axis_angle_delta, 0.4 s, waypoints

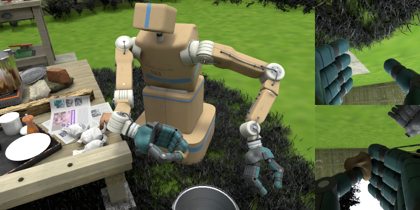R 716 288 545, -6 92 -38, -100 -4 7, 3, tips 0 -16 178, 43 12 182, 14 12 182, -14 12 182, -43 12 182. L 498 638 271, 52 44 -73, -56 82 10, 63, tips 0 46 181, 43 -43 183, 14 -43 183, -14 -43 183, -43 -43 183. Camera 1421 563 1217, -77 -38 -51, -40 91 -7

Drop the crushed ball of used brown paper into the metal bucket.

right position: -3.3 2.9 -2.4; rotation: 0.85 -0.10 0.51 13.0; gripper: 0.0; thumb: 0.0 0.4 -0.2; index: 0.0 -0.2 -0.1; middle: 0.0 -0.2 -0.1; ring: 0.0 -0.2 -0.1; little: 0.0 -0.2 -0.1
left position: 0.0 0.0 0.0; gripper: 6.4; thumb: 0.0 0.1 0.0; index: 0.0 0.0 0.0; middle: 0.0 0.0 0.0; ring: 0.0 0.0 0.0; little: 0.0 0.0 0.0
